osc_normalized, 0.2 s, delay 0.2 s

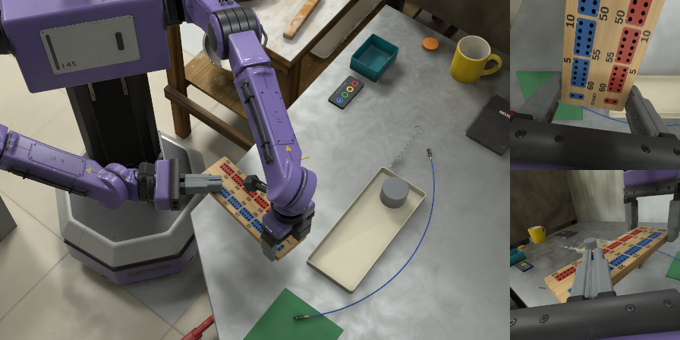R 511 196 165, 20 98 0, 98 -20 1, 1. L 654 306 139, 0 0 -100, -48 88 0, 80. Camera 1282 78 1485, -51 13 -85, 24 97 1

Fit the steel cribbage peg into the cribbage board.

[0.000, 0.000, 0.000, 0.000, 0.000, 0.000, 1.00, 0.000, 0.000, 0.000, 0.000, 0.000, 0.000, -0.48]
